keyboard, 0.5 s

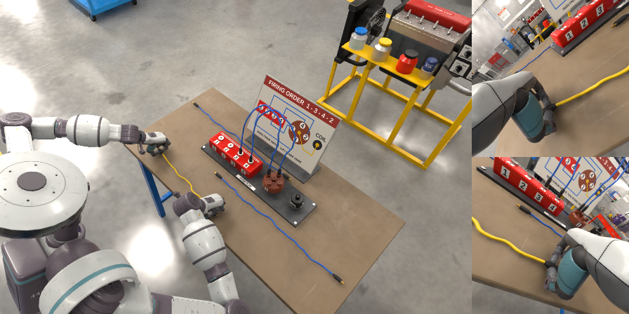R -98 1367 740, 8 100 -3, 80 -4 60, 0, tips 24 42 132, 27 71 134, 9 54 80. L -396 1364 1102, -2 100 6, -75 2 -66, 0, tips 24 -43 132, 27 -72 134, 9 -54 80. Base. Camera 1369, 0 79 62, 100 0 0

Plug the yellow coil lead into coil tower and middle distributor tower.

R> d35 r59 s14 i12 e7 j2 x1 thumb 0 1 0 index 1 -1 -1 middle 0 1 0 L> d36 r68 s64 k12 q12 l5 thumb 0 -1 0 index 0 1 -1 middle 0 -2 -2
